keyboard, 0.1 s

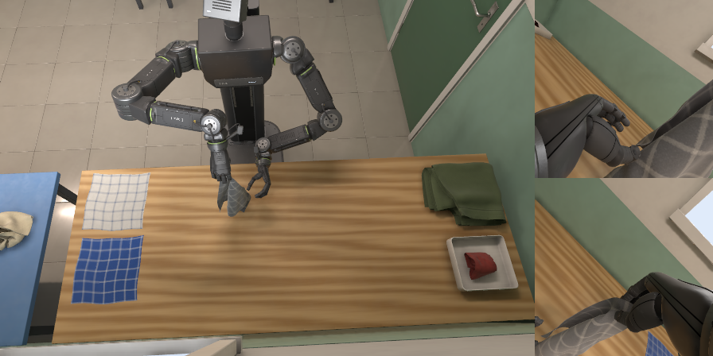R -135 1069 449, 2 100 -9, 13 -9 -99, 0, tips 13 37 103, 18 48 105, 3 47 104, -10 42 102, -23 44 92. L -57 1303 478, -66 15 -74, -75 1 67, 31, tips 13 -17 105, 18 -61 105, 3 -62 106, -11 -62 102, -24 -64 92. Base. Camera 2217, 0 92 38, 100 0 0

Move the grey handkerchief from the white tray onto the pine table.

L> a2 f1 s2 x1
